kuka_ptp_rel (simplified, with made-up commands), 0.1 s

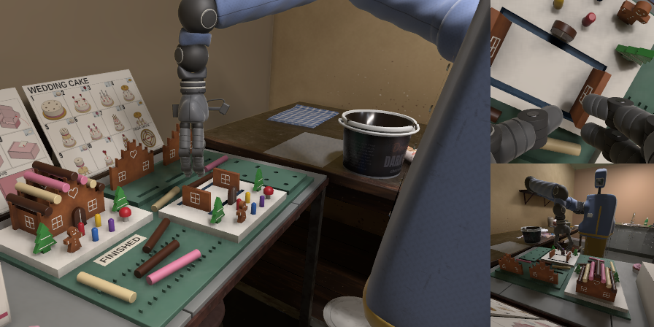R joints 109 29 -111 108 -70 20 44, 691 -63 125, -13 9 -99, -57 81 15, 17, tips 0 -21 176, 15 19 178, -15 20 178. Torso joints 620. Camera 13 620 503, 57 -74 -36, -78 -62 4

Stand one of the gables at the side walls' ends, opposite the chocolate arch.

PTP_REL {A1 0.09, A2 -0.20, A3 -0.70, A4 -1.68, A5 -0.29, A6 1.46, A7 -5.44}
GRIP(17.8)
